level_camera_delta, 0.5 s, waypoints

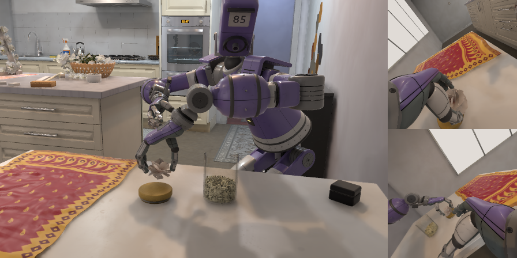R -71 260 1133, 68 36 -64, -69 0 -73, 96, tips 15 -10 124, 21 103 125, 4 104 125, -13 104 121. L -89 334 867, -1 100 0, 100 1 2, 58, tips 15 -11 125, 21 -85 125, 4 -83 125, -13 -80 121. Camera 405, 0 25 97, 100 -2 0

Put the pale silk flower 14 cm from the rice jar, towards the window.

R500500500t500500500i500500500m500500500r500500500 L565496395500489499484t501493500i500506500m500502500r500502500
